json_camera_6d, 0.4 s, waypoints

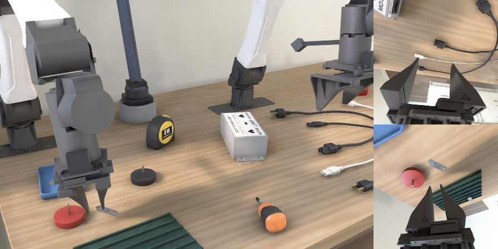R -149 128 636, 15 96 24, 97 -19 17, 21. L 307 -47 829, 5 95 31, 87 -20 46, 75. Camera 407, 0 -92 -39
{"right": {"position": [-0.149, 0.128, 0.636], "rotation": [-0.208, -0.204, 0.957, 0.967, -0.191, 0.170], "gripper": 0.021}, "left": {"position": [0.307, -0.047, 0.829], "rotation": [-0.494, -0.244, 0.834, 0.868, -0.196, 0.456], "gripper": 0.075}}

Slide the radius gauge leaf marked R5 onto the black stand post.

{"right": {"position": [-0.139, 0.118, 0.659], "rotation": [-0.688, -0.196, 0.698, 0.723, -0.265, 0.638], "gripper": 0.021}, "left": {"position": [0.307, -0.047, 0.829], "rotation": [-0.494, -0.245, 0.834, 0.868, -0.196, 0.456], "gripper": 0.075}}
